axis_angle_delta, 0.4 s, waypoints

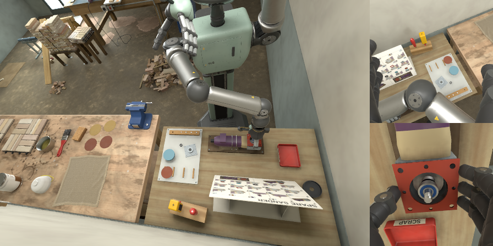R 485 123 79, -2 1 -100, -98 18 2, 72, tips 0 -49 145, 23 41 147, 0 41 147, -23 41 147. L 388 -186 707, 69 -39 -61, -58 -80 -15, 126, tips 0 76 145, 23 -74 147, 0 -74 147, -23 -74 147. Base. Camera 901 -93 1087, -50 -15 -85, 5 98 -21

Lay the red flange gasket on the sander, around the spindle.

right position: 0.0 0.0 -0.4; gripper: 5.8; thumb: 0.0 0.7 0.1; index: 0.0 -0.4 0.0; middle: 0.0 -0.4 0.0; ring: 0.0 -0.4 0.0
left position: 0.0 0.0 0.0
base: 0.0 0.0 0.0
